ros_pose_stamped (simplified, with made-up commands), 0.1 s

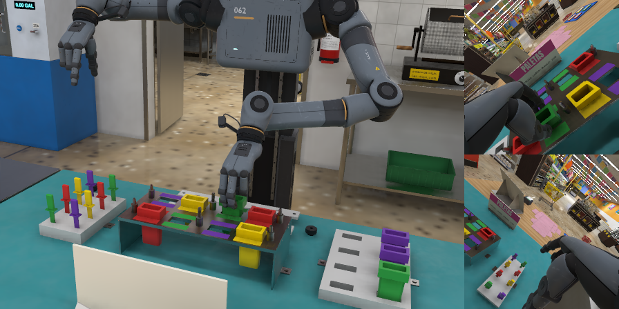R 463 -392 370, 0 0 -100, 100 0 0, 71, tips 17 -13 122, 29 105 124, 6 44 75, -13 40 67. L 556 33 136, 2 1 -100, -99 10 -2, 27, tips 17 -24 123, 25 -68 125, 6 -68 125, -14 -43 56. Base. Camera 1538 260 622, -91 -22 -35, -25 97 4
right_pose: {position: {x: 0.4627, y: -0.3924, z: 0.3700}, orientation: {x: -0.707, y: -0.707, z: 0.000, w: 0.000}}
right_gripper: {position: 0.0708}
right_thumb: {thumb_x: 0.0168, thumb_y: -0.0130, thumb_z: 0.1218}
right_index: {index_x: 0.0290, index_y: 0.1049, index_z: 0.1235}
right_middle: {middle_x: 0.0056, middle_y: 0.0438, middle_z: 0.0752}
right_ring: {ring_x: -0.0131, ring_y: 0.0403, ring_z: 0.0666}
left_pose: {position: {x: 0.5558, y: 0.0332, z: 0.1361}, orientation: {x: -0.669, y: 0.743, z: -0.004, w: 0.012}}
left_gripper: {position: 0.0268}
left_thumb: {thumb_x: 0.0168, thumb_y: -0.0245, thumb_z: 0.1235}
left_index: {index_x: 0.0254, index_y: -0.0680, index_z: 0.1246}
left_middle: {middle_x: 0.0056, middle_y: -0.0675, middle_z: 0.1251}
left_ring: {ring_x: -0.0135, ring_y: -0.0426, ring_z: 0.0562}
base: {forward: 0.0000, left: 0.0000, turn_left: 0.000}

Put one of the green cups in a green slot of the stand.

right_pose: {position: {x: 0.4626, y: -0.3922, z: 0.3700}, orientation: {x: -0.707, y: -0.707, z: 0.000, w: 0.000}}
right_gripper: {position: 0.0709}
right_thumb: {thumb_x: 0.0168, thumb_y: -0.0127, thumb_z: 0.1219}
right_index: {index_x: 0.0291, index_y: 0.1050, index_z: 0.1235}
right_middle: {middle_x: 0.0056, middle_y: 0.0436, middle_z: 0.0757}
right_ring: {ring_x: -0.0130, ring_y: 0.0403, ring_z: 0.0664}
left_pose: {position: {x: 0.5561, y: 0.0333, z: 0.1188}, orientation: {x: -0.669, y: 0.743, z: -0.006, w: 0.012}}
left_gripper: {position: 0.0118}
left_thumb: {thumb_x: 0.0186, thumb_y: -0.0410, thumb_z: 0.1193}
left_index: {index_x: 0.0245, index_y: -0.0603, index_z: 0.1228}
left_middle: {middle_x: 0.0056, middle_y: -0.0579, middle_z: 0.1220}
left_ring: {ring_x: -0.0134, ring_y: -0.0422, ring_z: 0.0566}
